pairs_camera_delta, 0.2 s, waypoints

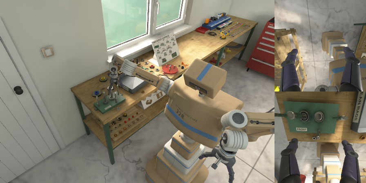R -185 -14 1494, 0 74 67, 73 -45 51, 126, tips 0 -75 146, 0 74 147. L 356 351 789, 0 75 66, -68 -49 55, 126, tips 0 75 146, 0 -74 147. Base. Camera 1151, 0 -75 -66

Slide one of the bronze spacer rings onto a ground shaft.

R: position x=+14 y=-8 z=+7 rotation rx=+1.0 ry=-0.6 rz=+0.7 grip=-13 thumb thumb_x=+0 thumb_y=+14 thumb_z=+1 index index_x=+0 index_y=-12 index_z=+0 | L: position x=+0 y=+0 z=+0 rotation rx=-0.1 ry=+0.0 rz=+0.0
